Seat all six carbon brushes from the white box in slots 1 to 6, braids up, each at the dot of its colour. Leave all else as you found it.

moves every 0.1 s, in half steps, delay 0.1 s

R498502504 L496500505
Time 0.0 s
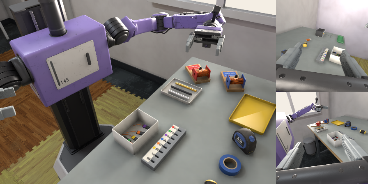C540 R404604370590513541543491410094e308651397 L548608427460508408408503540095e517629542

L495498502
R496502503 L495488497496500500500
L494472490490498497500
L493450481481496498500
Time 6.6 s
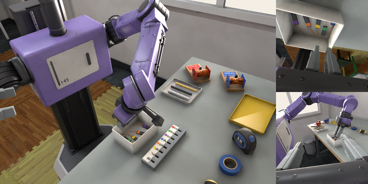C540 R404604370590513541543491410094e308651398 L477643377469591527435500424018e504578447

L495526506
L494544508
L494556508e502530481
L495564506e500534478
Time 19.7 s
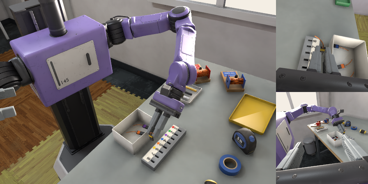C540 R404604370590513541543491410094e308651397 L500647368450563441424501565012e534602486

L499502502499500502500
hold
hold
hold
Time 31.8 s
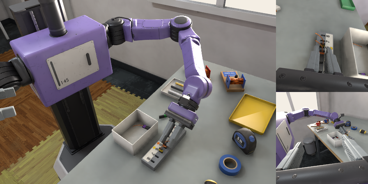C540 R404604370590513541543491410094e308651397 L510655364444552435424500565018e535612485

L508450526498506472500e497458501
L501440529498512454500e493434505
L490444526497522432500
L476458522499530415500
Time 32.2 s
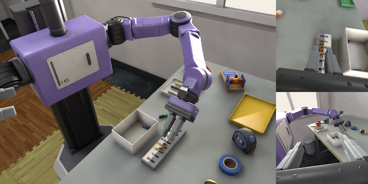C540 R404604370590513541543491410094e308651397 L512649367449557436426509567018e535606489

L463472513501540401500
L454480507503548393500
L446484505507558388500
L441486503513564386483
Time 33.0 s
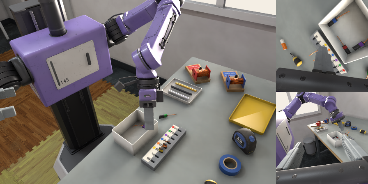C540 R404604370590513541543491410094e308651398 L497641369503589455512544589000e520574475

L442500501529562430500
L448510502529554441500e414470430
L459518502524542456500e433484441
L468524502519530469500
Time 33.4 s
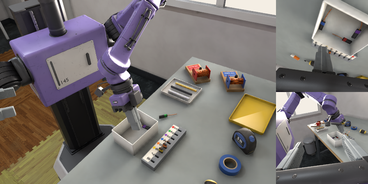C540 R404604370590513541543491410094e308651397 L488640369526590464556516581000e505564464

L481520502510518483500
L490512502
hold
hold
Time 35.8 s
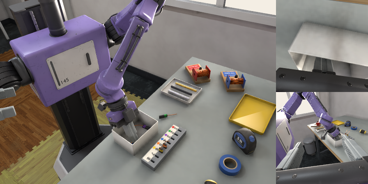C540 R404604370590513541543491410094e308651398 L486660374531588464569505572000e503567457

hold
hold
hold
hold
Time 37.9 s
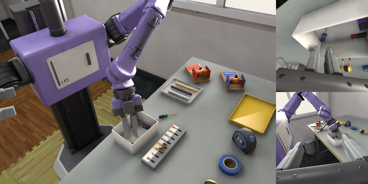C540 R404604370590513541543491410094e308651398 L484651369508585447597506523018e513569469

L496550503
L496542503
L496530503
L498520504499500497500
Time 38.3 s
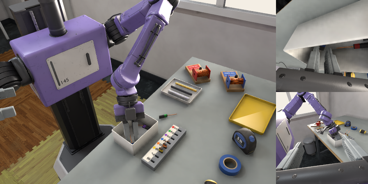C540 R404604370590513541543491410094e308651398 L484658369504585447598508520018e515573467

L499512502500500496500
L501508503502500492500
L501506503501500489500
L501504503502500487500
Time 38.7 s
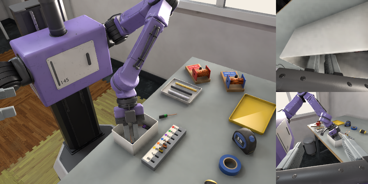C540 R404604370590513541543491410094e308651398 L484660369506585447598505520018e515573466

hold
hold
hold
hold
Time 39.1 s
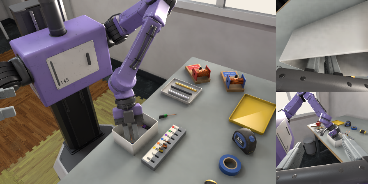C540 R404604370590513541543491410094e308651398 L484660369510585448598500520018e513572464

L498502504500500500490
hold
hold
hold
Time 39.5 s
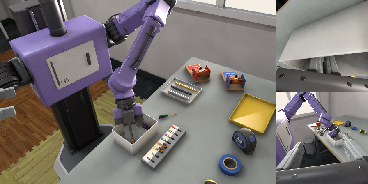C540 R404604370590513541543491410094e308651398 L484660370510585448598500520012e512571464

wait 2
L499486502
L499468502
L499442502
L496426503
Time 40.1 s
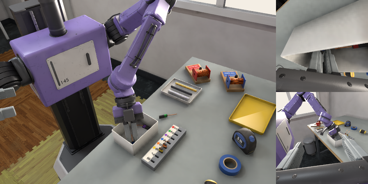C540 R404604370590513541543491410094e308651398 L484658370510585448598500520012e512571465

L498420504501496503500
L503426504500492504500
L512446503500480513500
L522468506499468521500
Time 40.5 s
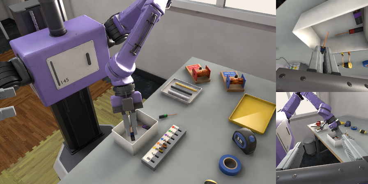C540 R404604370590513541543491410094e308651398 L485646370510585448597502522012e512567470

L532486507500452533500e521518508
L542498509497440543500e526524510
L549504513499428553500
L553506514497420561500
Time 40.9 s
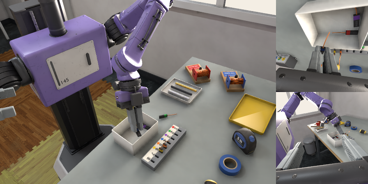C540 R404604370590513541543491410094e308651398 L490643370508586450587519546012e514568474

L557506516497414570500
L560508518498410577500
L559512520500408587500
L557512521502408592500
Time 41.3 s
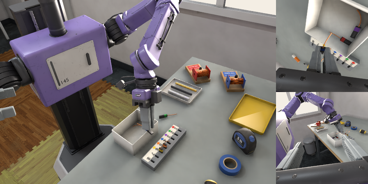C540 R404604370590513541543491410094e308651397 L499644373498587451543545578012e521574480

L555514520505410596500
L550514520509414597500
L547512518512422599500
L541510517513430597500
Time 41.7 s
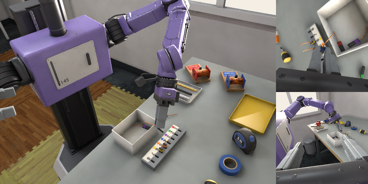C540 R404604370590513541543491410094e308651398 L508646375478582447476548585012e529585488

L535508515514440591500
L530508512515450585500
L522506510513460570500
L516504508511472556500
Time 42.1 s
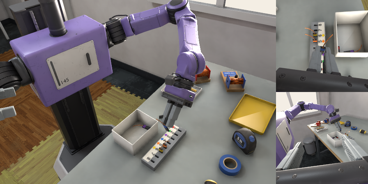C540 R404604370590513541543491410094e308651398 L513647377457570443433517572012e533596494

L510502507508482535500
hold
hold
hold
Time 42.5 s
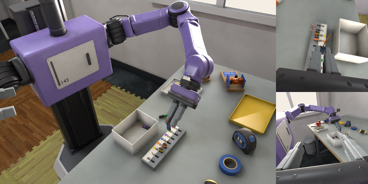C540 R404604370590513541543491410094e308651397 L515647378450563441424500565012e534600496

hold
L497506492
L495512482497500501500
L493518468
L492522461
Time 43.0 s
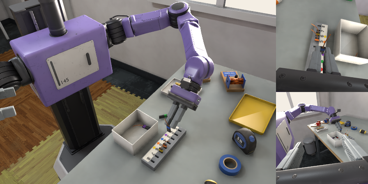C540 R404604370590513541543491410094e308651397 L515648376450563441424500565012e534601495

L492520461497500501500
L494518466
L495516478
L496512489
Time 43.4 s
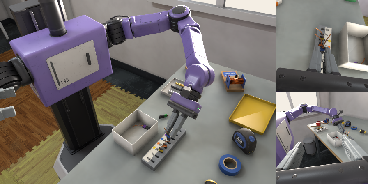C540 R404604370590513541543491410094e308651397 L514651370449562440424500565012e534602489

L497510496
L497510501
L498510504
L498510504
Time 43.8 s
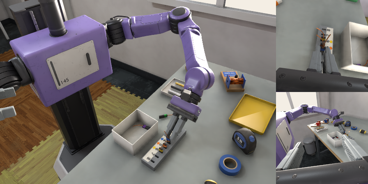C540 R404604370590513541543491410094e308651397 L514653369449562440424500565012e534603487

hold
hold
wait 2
L498506504
L498510504500500500510
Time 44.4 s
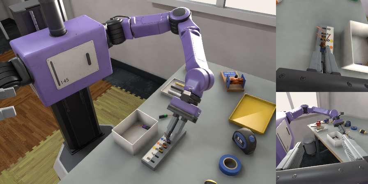C540 R404604370590513541543491410094e308651397 L514654369449562440424500565012e534604487

L498510504500500500506
hold
hold
hold
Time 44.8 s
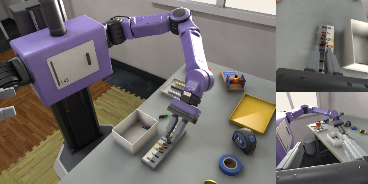C540 R404604370590513541543491410094e308651397 L514655369449562440424500565018e535604487

hold
hold
hold
hold
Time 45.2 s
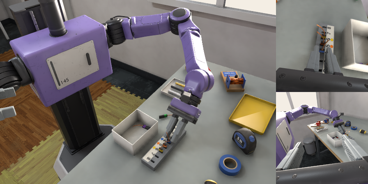C540 R404604370590513541543491410094e308651397 L514655369449562440424500565018e535604487

L498488513499504488500e495482487
L500476522498510472500e494468495
L501460536498518453500e488444506
L498454546498526435500
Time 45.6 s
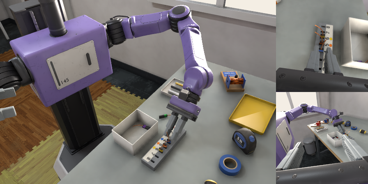C540 R404604370590513541543491410094e308651397 L514653371452565441426507567018e534602488

L490460548501536420500
L482470547505546411500
L471480542510556405500
L464484538516564403483
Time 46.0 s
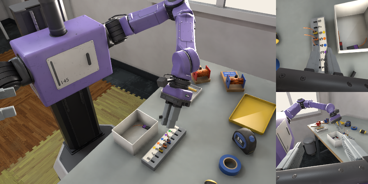C540 R404604370590513541543491410094e308651397 L513647377472581448449533580018e531590491

L457488535521570406500
L453490533526572410500
L452492530531572417500e428416428
L453492528534570425500
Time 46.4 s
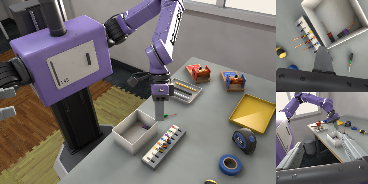C540 R404604370590513541543491410094e308651397 L506645383500593463502537593000e524576487

L456494527535564437500
L459496525533558449500
L466498519529548463500
L472500516524536474500
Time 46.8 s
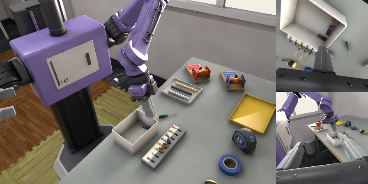C540 R404604370590513541543491410094e308651398 L500644386522594476543513589000e512564478

L483500512517522484500
hold
L496502505
hold
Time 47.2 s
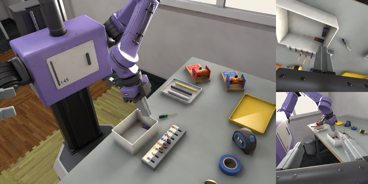C540 R404604370590513541543491410094e308651398 L497644388528594481555500584000e507561474

hold
L488512507498500499500
L479524512497500496500
L470542517495500496500
L470554517496500494500
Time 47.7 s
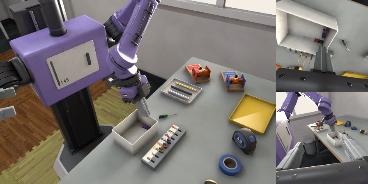C540 R404604370590513541543491410094e308651398 L496645388529594481555500584000e507561474

L476564513
L485566508
L493558505
L496548505
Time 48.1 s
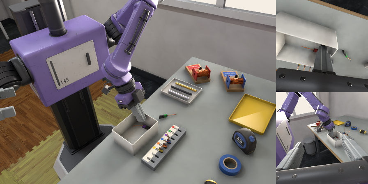C540 R404604370590513541543491410094e308651398 L492654390531593480555500584000e506562470

L498534504
L499522502
L497512496
L497506492
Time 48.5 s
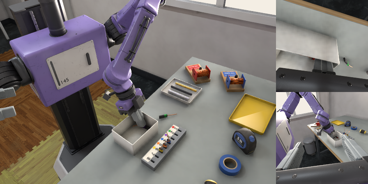C540 R404604370590513541543491410094e308651398 L492660390531593480555500584000e506564467

L494504484
L494502480
L494502475
L495502473
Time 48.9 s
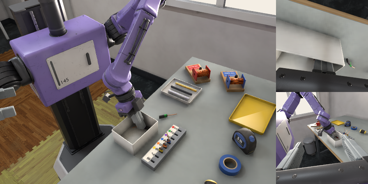C540 R404604370590513541543491410094e308651398 L492661388531593480555500584000e506564465

L494502475
L496502480
hold
L497502496
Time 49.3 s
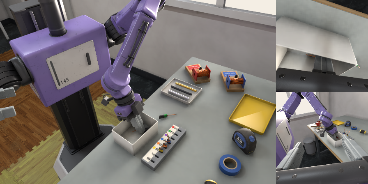C540 R404604370590513541543491410094e308651398 L491661384531593480555500584000e505565462

hold
hold
hold
hold
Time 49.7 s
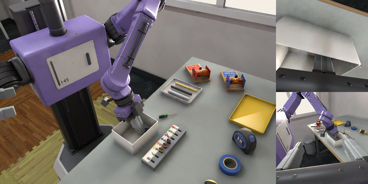C540 R404604370590513541543491410094e308651398 L491661383531593480555500584000e504566461

hold
hold
L503488504500486496500e486498487
L508472506498468490517
L514454509494448484500
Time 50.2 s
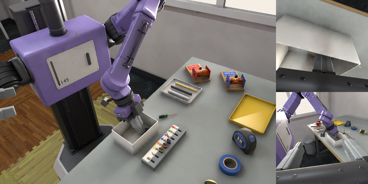C540 R404604370590513541543491410094e308651398 L491660383533592481552499585000e504565461

L514446511493436479500
L514454513491436478500
L512466512493444479500
L507480508494462484500
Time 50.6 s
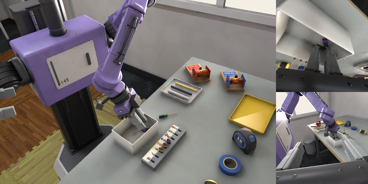C540 R404604370590513541543491410094e308651398 L494652385547588490522499597018e496561459

hold
L501498503
hold
hold
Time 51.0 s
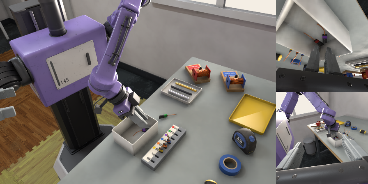C540 R404604370590513541543491410094e308651398 L494650385553585495510500600018e491560457

hold
L498512504500488500500
L499522506500478500500
L498536508500470500500
L497544507500470500500
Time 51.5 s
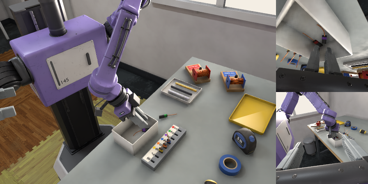C540 R404604370590513541543491410094e308651398 L495652386553585499503500600018e490560456

L497544505500478500500
L498540504
L498530504498494499500
L498520504
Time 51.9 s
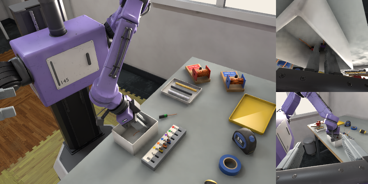C540 R404604370590513541543491410094e308651398 L495659386553585505491500600018e490564451

hold
hold
hold
L499502502500500500490
hold
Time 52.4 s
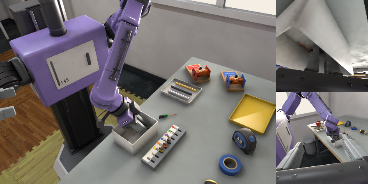C540 R404604370590513541543491410094e308651398 L494660386553585505491500600017e490565450

hold
hold
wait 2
L498486504
L498470504
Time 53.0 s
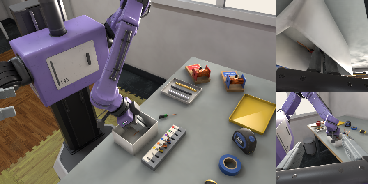C540 R404604370590513541543491410094e308651398 L494660386553585505491500600012e490565449

L498444504e495484515
L499424502499500502500e493478523
L502412501492496507500
L507408499483492516500
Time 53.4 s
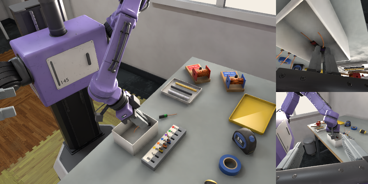C540 R404604370590513541543491410094e308651398 L495652386553585504491501600012e489562453

L518416500468486529500
L528430498457478544500
L536456495446472561500
L539480492440466573500
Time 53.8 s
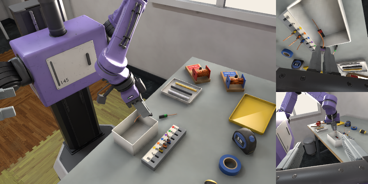C540 R404604370590513541543491410094e308651397 L497639385538592493481515597012e496558465

L541500489439460586500
L541508489441458594500
L540512486449460602500e616634591
L537516487455462603500
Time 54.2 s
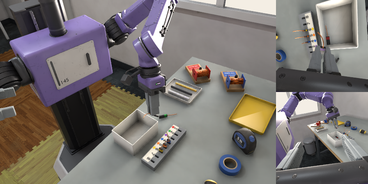C540 R404604370590513541542491410094e308651398 L503638383498594466451529583012e518569483

L536528486464468598500
L532538489471474588500
L524546492480482570500
L519546493486486551500
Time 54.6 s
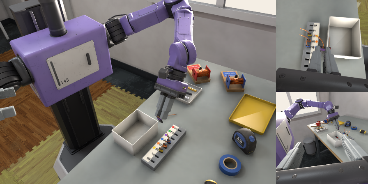C540 R404604370590513541542491410094e308651397 L509642381460574446427511568012e531590496

L508534497492492531500
L503520499
hold
hold
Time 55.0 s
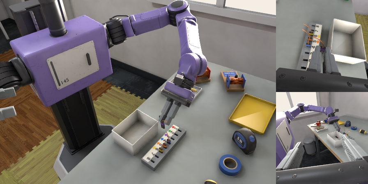C540 R404604370590513541543491410094e308651397 L511647380450563441424500564012e534600499

hold
hold
L504504497
L508508493
L516512485
